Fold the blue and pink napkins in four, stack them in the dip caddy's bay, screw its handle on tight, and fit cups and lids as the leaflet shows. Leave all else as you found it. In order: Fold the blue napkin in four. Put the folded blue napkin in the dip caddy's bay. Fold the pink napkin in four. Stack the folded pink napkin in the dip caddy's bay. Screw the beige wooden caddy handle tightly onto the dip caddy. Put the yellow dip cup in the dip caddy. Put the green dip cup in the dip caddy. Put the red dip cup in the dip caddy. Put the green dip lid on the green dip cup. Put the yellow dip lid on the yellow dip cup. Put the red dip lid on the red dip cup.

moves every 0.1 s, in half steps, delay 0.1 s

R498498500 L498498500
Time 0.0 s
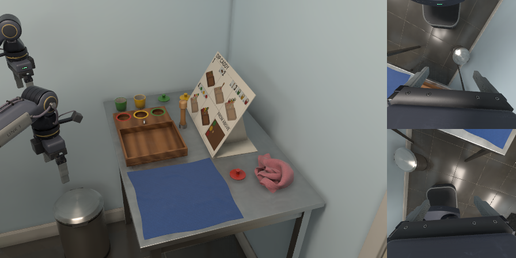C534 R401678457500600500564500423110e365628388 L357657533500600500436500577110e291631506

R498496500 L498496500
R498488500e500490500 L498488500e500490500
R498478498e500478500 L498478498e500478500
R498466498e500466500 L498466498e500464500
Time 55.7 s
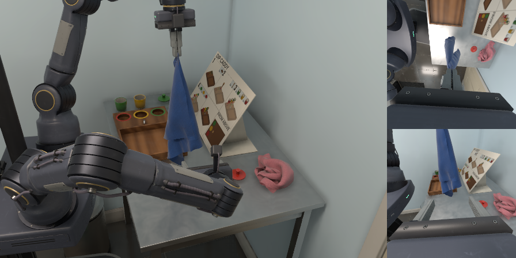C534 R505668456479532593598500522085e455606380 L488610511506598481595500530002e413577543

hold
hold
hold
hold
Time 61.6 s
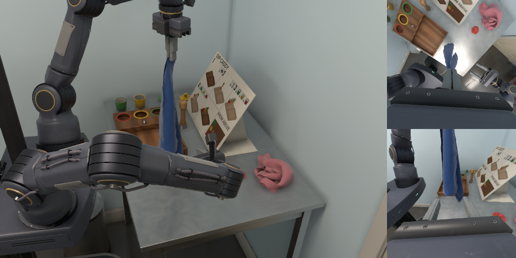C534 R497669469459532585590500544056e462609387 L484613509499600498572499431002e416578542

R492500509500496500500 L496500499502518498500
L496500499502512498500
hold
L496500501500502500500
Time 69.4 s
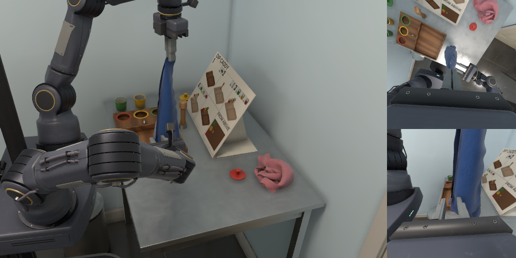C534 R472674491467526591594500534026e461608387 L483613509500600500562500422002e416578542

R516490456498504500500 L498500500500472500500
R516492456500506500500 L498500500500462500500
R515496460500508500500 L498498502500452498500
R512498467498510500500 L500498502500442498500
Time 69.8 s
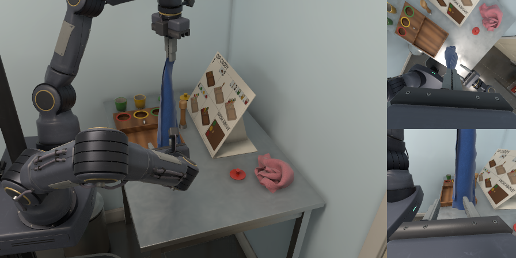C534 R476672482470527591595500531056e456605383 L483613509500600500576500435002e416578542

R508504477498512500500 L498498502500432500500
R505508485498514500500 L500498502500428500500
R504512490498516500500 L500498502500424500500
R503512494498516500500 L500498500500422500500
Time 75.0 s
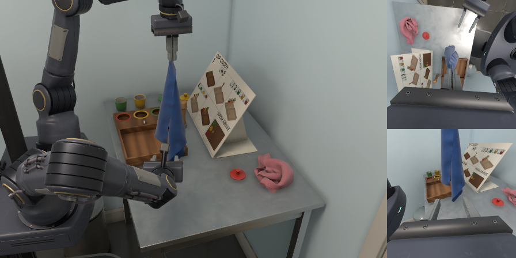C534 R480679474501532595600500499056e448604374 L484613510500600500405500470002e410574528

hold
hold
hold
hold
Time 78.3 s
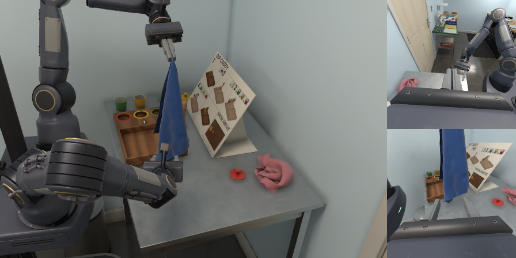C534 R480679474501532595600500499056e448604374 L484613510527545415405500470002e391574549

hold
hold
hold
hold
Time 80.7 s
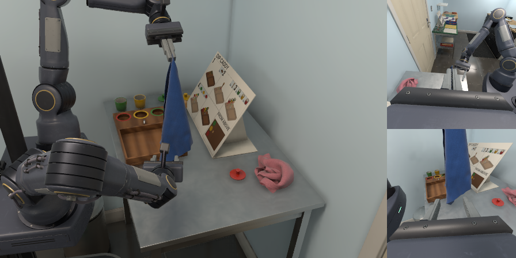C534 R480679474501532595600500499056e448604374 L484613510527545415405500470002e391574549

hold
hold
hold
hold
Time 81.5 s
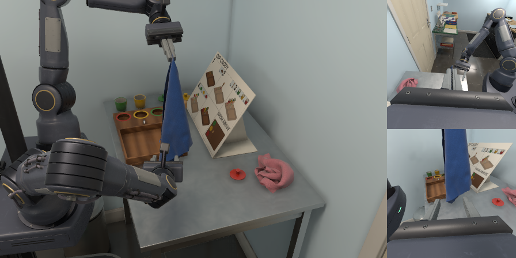C534 R480679474501532595600500499056e448604374 L484613510527545415405500470002e391574549

hold
R495488505500502500470
R492474511498504500500e484474511
R488454522496510499500e470458519
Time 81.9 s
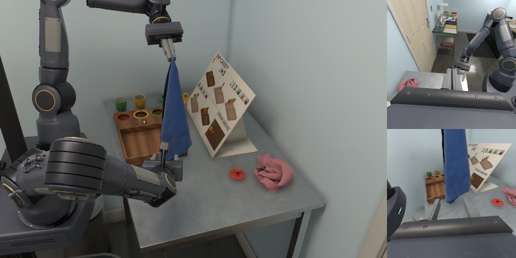C534 R480678475502532595600500498056e448604374 L484613510527545415405500470002e391574549

R486436532496514499500e456446523
R481418539496516501500e438434530
R478408545496518501500e422426542
R476400549496520501500e409422550
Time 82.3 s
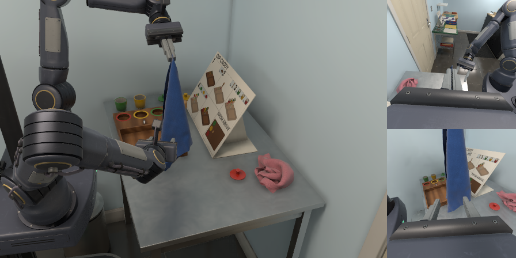C534 R477664482510535593599501489056e438593379 L484613510527545415405500470002e391574549

R476400549496522499500
R478400549496520499500
R480404549496518501500
R487416551496516501500
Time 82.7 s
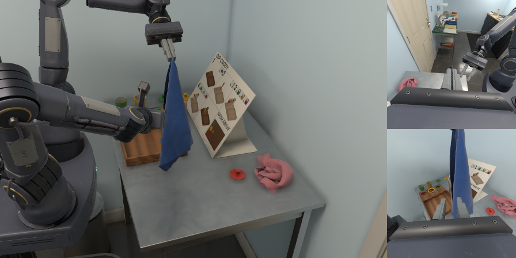C534 R472644492524539589597500474026e418578389 L484613510527545415405500470002e392574549

R496432550496514499500
R503454545498508500500 L498500500
R505468541500504500500
R507482532
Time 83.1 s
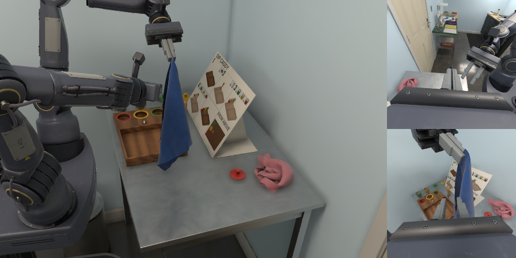C534 R472632502531541586594499466026e411575393 L484613510527545415405500470002e392574549

R505490521
hold
R500498502
hold
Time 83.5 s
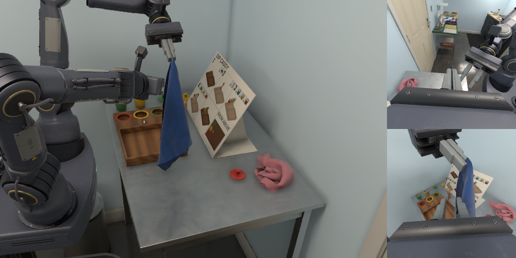C534 R473630506531541586594500466026e416576394 L484613510527545415405500470002e391574549

hold
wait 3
R496500497
hold
hold
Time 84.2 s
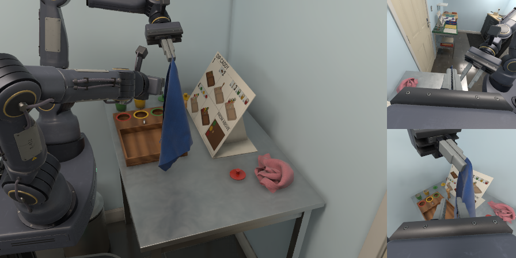C534 R473630506531541586594500466026e416576394 L484613510527545415405500470002e391574549

R498498498
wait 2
R501502506
R506506515
R511514528
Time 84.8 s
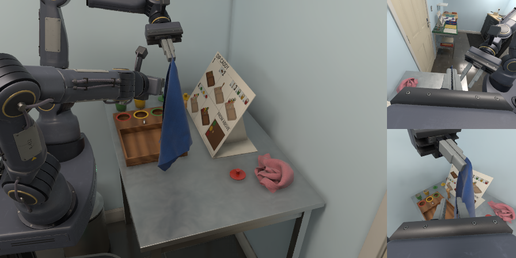C534 R473630506531541586594500466026e417576394 L484613510527545415405500470002e391574549

R514518535
R514522539
R512526535
R508536524500498500500
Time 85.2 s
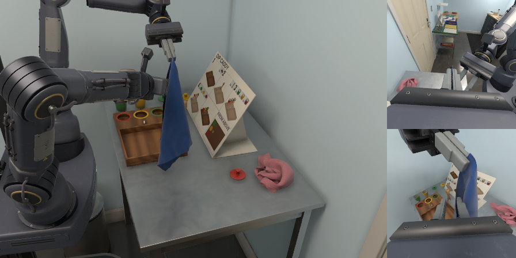C534 R476634513531541586594500466026e429579397 L484613510527545415405500470002e392574549

R502546511500494500500
R498556498500492500500
R493560491500490500500
R491558490502490500500
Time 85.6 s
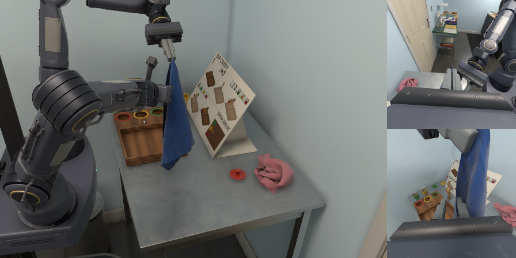C534 R478643516528541587595500469026e444586396 L484613510527545415405500470002e391574549

R489560490502490500500
R491562490500490500500
R491562490500490500500
R491560490500492500500
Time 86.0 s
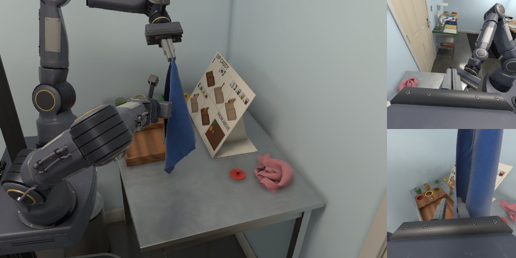C534 R476656514522541589597500476026e457600391 L484613510527545415405500470002e391574549

R491556490500494500500
R491544492498494500500
R495530495
R496516497500498500500
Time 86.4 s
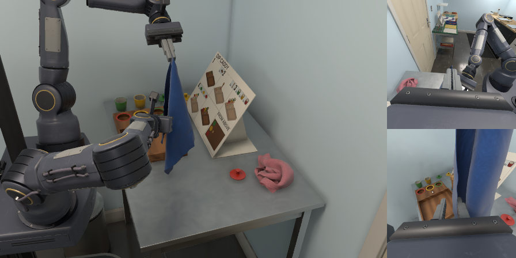C534 R475667512517541590598500481026e465612388 L484613510527545415405500470002e391574549

hold
hold
hold
hold
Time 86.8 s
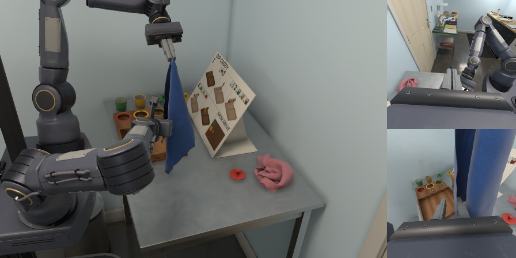C534 R475670512516541590598500482026e466615388 L484613510527545415405500470002e391574549

hold
hold
hold
R500498500
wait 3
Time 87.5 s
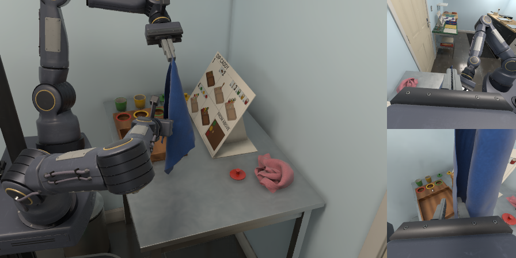C534 R475669512516541590598500482026e466615388 L484613510527545415405500470002e391574549

hold
hold
hold
hold
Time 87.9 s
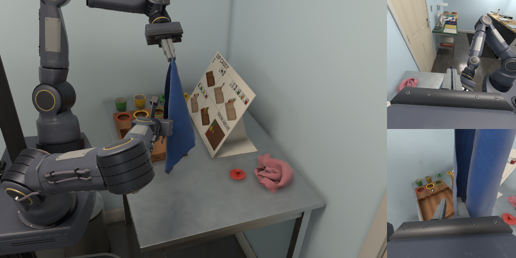C534 R475669512516541590598500482026e466615388 L484613510527545415405500470002e391574549

hold
R497510495502498498500
R496522489506498499500
R497538481511496498500
R498544477511496498500
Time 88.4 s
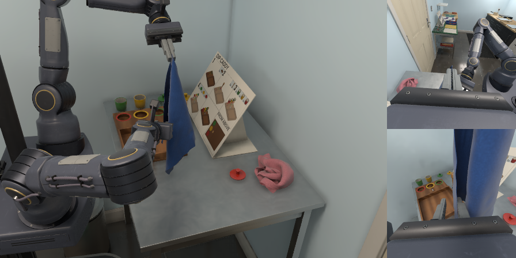C534 R475672511516538591599500483026e468619386 L484613510527545415405500470002e391574549

R497542479511496498500
R496530485509496497500
R497518493
R498506498
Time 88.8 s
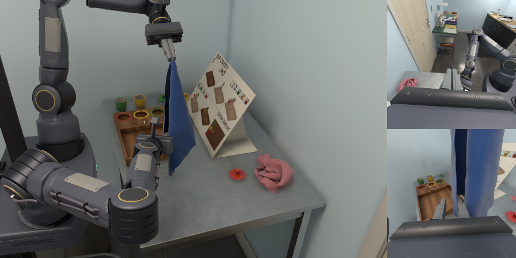C534 R475680507513531594599500486026e470638378 L484613510527545415405500470002e391574549

hold
hold
hold
hold
L498498500
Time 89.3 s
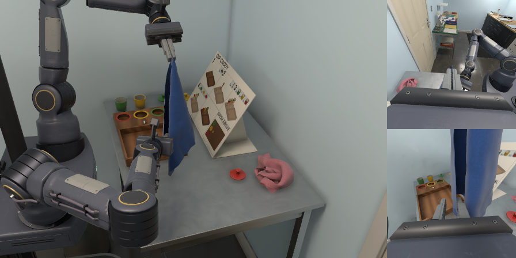C534 R475681507513532594599500486026e470640377 L484613510527545415405500470002e391574549

R498498500500500500474
hold
R498500500
hold
hold
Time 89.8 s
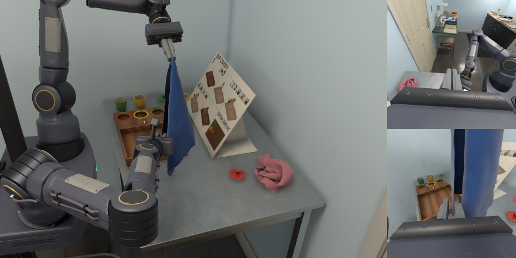C534 R475681507513532594599500486006e470640377 L484613510527545415405500470002e391574549

hold
hold
hold
hold
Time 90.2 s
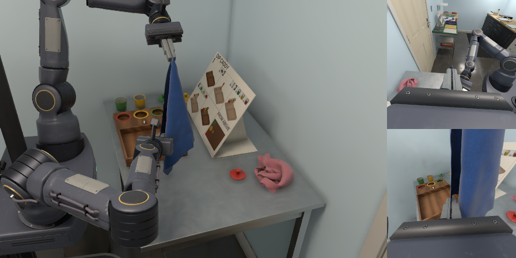C534 R475681507513532594599500486002e470640377 L484613510527545415405500470002e391574549

R498498500
hold
Le500504514
hold
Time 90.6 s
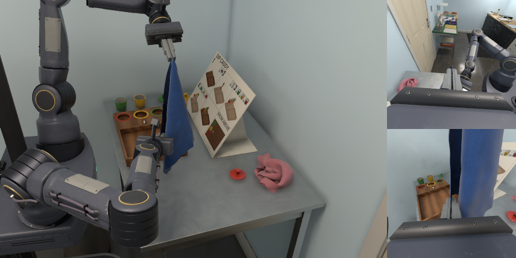C534 R475681507513532594599500486002e470640377 L484613510527545415405500470002e391574549

Le499506518
hold
Le499508516
hold
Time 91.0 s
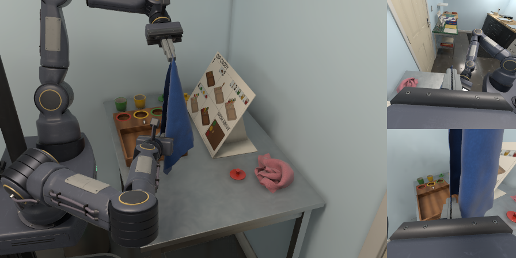C534 R475681507513532594599500486002e470640377 L484613510527545415405500470002e391575552

Le499508518
hold
Le499508520
hold
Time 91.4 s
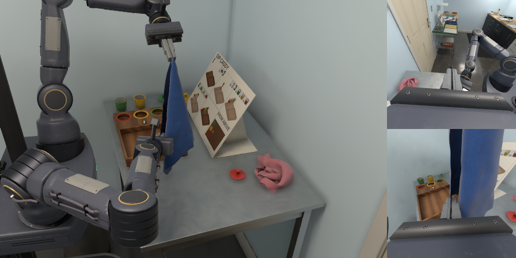C534 R475681507513532594599500486002e470640377 L484613510527545415405500470002e390576555

Le500510522
Le500510522
Le500512526
Le500512522
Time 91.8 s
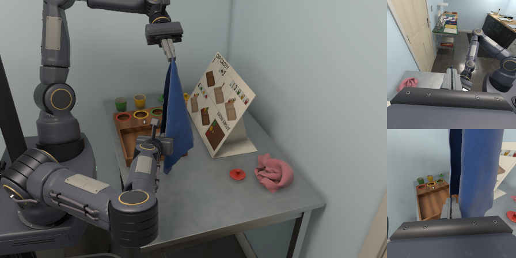C534 R475681507513532594599500486002e470640377 L484613510527545415405500470002e390578559

Le502514527
Le501516529
Le503518533
R499498494498500500500 L496500499502498500500
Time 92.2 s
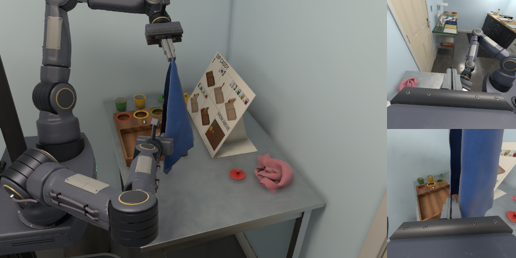C534 R475681507513532594599500486002e470640377 L484613510527545415405500470002e390580564

R499494484494498501500 L492500499504496501500
R499490469488496502500 L487500496508494501500
R499488455484494501500 L484502497512492504500
R502486441478490500500 L480504499515490507500
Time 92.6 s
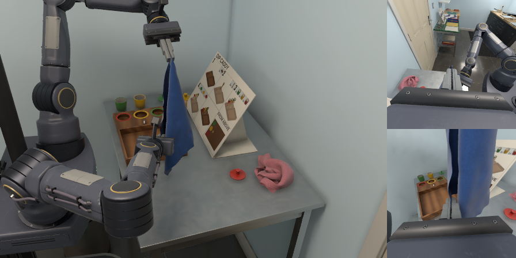C534 R475680503511537592599500488002e467632376 L483613510529549418406500467002e388580564

R504484426469488501500 L476504500521488508500
R504476414463486502500e393336531 L470506499525484510500
R502468403459486501500e381348545 L464508498529480511500
R503458395457484501500e378372550 L462512498532478514500
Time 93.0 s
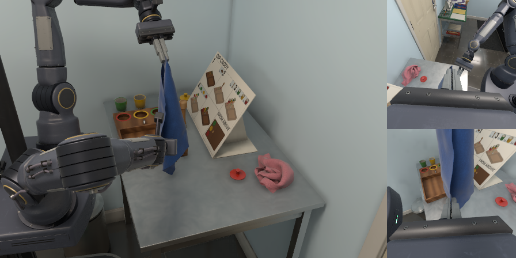C534 R476676487504557582600499496002e451604378 L478614509533562429409500458002e382576555

R503452395455484501500 L462514498534478514500
R502446403455484501500 L462520498536478516500e464488427
R502440405456484499500 L458524499537476518500
R497438412456482497500 L454532498539474519500
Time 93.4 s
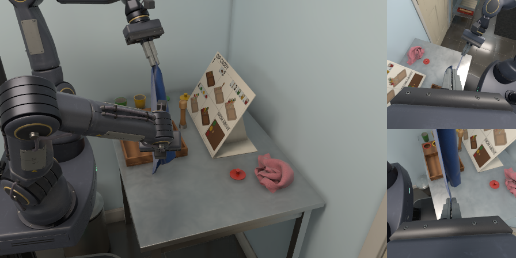C534 R477665467496579561600499507002e428583387 L470618509535581452417503444002e373572540

R493440422458482495500 L454536498539472521500
R489442433459484493500 L451544500543468523500
R483450442459484493500 L449550502545466524500
R480460452461486493500 L449552502545468524500
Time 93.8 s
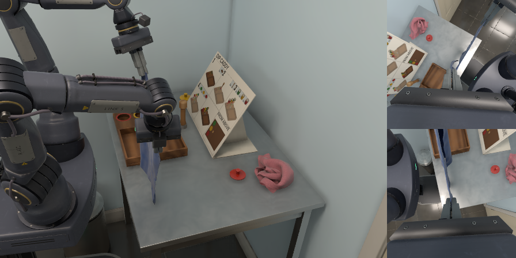C534 R476653451494593535598499519002e416577392 L461627508527595484429509430002e367571521

R480470462464486494500 L453550502541470523500
R482478475470488495500 L459546503535474520500
R483486483477490494500 L464540506530478517500
R486494487483494495500 L472530508522484514500
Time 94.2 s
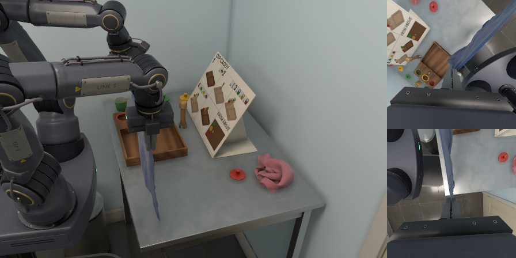C534 R472647445496599513596500528002e411575394 L453637507514598514443519420002e366574500

R489496490486496498500 L476522508516488511500e509508473
R495498493 L485512508511492508500e506502491
R501500496496498499500 Le504500499
hold
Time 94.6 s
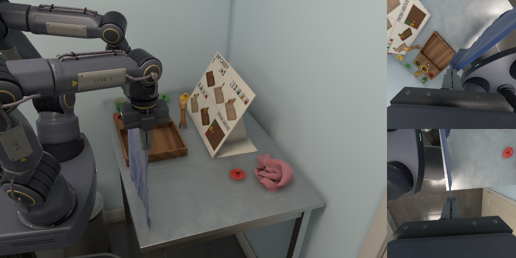C534 R470646444498600505595501530002e410575394 L450641507506597523448522418002e368577493

L496500512504500501500
hold
L496500510
hold
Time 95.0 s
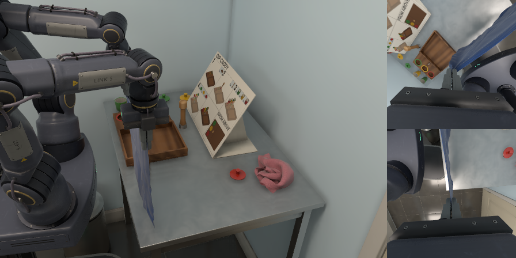C534 R470646444498600505595501530002e410575394 L450641507506597523448523418002e368577493

hold
hold
hold
hold
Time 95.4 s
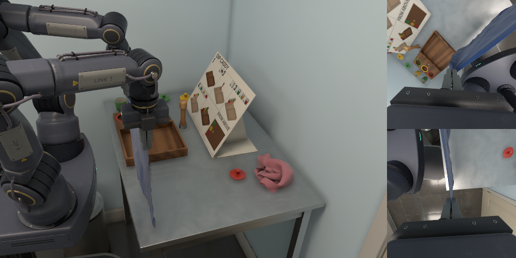C534 R470646444498600505595501530002e410575394 L450641507506597523448523418002e368577492

hold
hold
hold
hold
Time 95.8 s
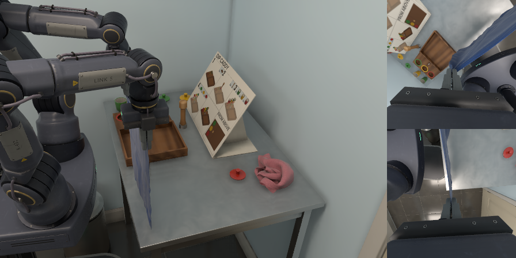C534 R470646444498600505595501530002e410575394 L450641507506597523448523418002e368577492

hold
hold
hold
hold
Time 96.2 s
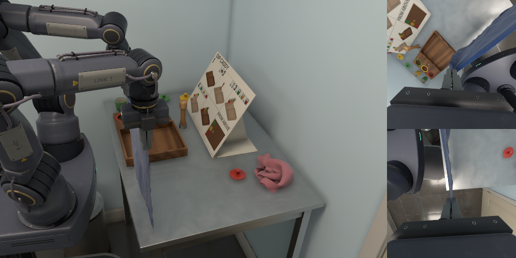C534 R470646444498600505595501530002e410575394 L450641507506597523448523418002e368577492

hold
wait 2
R503504496 L496502510494506497500
R502506498 L496506512485512493500
R502512502 L498512514472522487500
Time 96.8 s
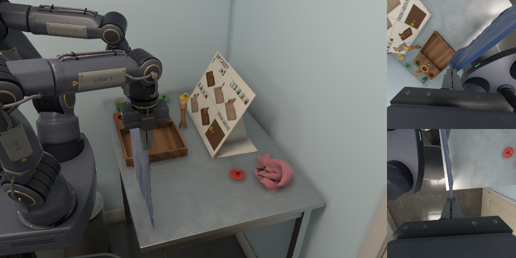C534 R470646444498600505595501530002e410575394 L450641507508597521447522418002e367576494

R505516507498500498500 L502516514460528483500
R511524510 L506524515453534480500
R520532512498498498500 L513530516455534480500
R536546514498498500500 L531542519466528486500
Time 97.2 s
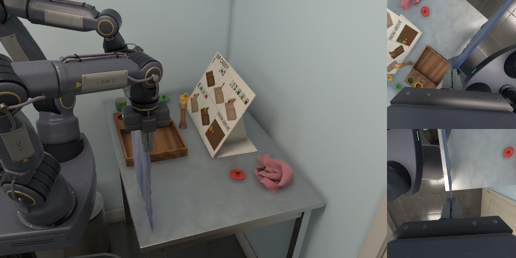C534 R470649445499600504595500530002e413576394 L451644508520598492435508424002e362573514

R550554517 L547550522477520492500
R556552518 L553550521490514496500
R552542517 L547540520498508500500e575512622
R546536514 L543530519500506498500e578534653
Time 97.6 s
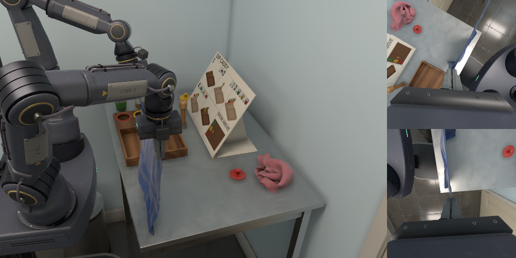C534 R479658449499600503595501531002e427579393 L459653512524593472425500434002e371571536

R550536517 L549530522500506498500e588558665
R567546521 L567542525502506500500
R583558524 L582556528507506505500
R589568525e596558522 L588568529512504510500
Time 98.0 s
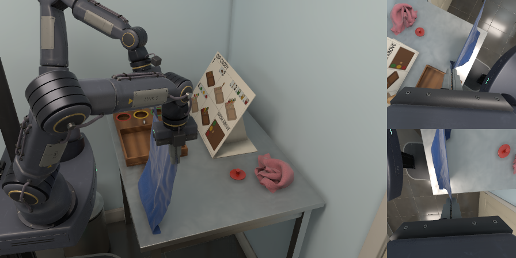C534 R490666453499600503595500531002e441585395 L469660516524593471422500437002e389581566

R583570522e587560525 L581570528516502511500
R580576521e582564528 L577574527520502512500
R577576523 L573576526520500514500
R575580523 L572582528520500514500e609564490
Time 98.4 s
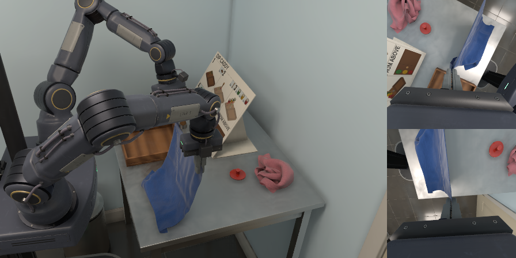C534 R507679458498600503595501531002e459597401 L487674521516596479421500439002e415594574

R572584520 L566584527518500513500e598566484
R558592516 L555590523516502511500e586566482
R543598511 L539598519513502508500e572562484
R524602504 L520606514509500506500e556558491
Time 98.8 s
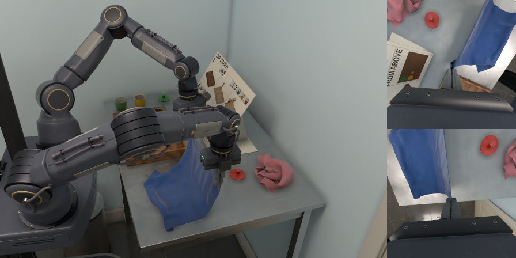C534 R522696463498600503595501531002e471610408 L501691525508599489421500439002e434606572

R510602500500500498534 L505608509506500503534e543554495
R502596498 L497608506e537554498
R501576496 L495594505e531550499
R501546496 L495570505
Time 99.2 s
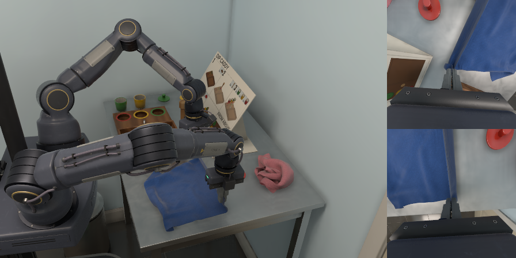C534 R525716464499600503595500530002e478621411 L505711526506600492421500439002e443617571

R495524503 L496546497
L496520497
R496500501 L496502499
R498490500 L498490500
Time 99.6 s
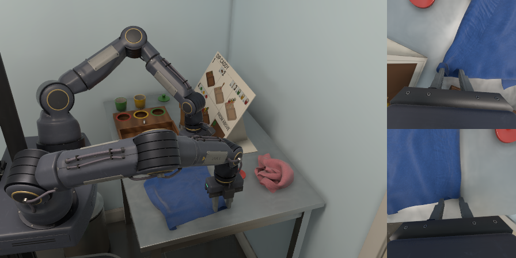C534 R525722464499600503595500530036e479625412 L504722527505600493421500439036e446623570

R498478500 L498480500
R498460502 L498460498500502500500
R496446499 L496444497500506500500
R490440496 L490440496500518500500e483476505
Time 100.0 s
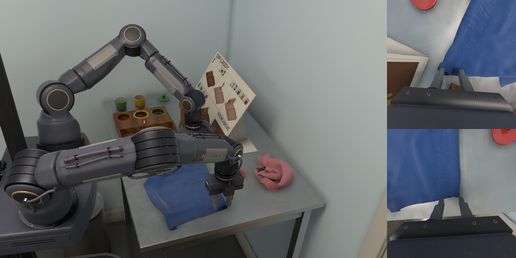C534 R525718464499600503595500530036e478622411 L504718527505600493420500439036e445620570

R485446493 L483446495502532500500e482482509
R477464492 L477464494504550499500e486492510
R473480489498500500500 L471480491504564499500e490500511
R469490489 L467490490504574501500e494504511
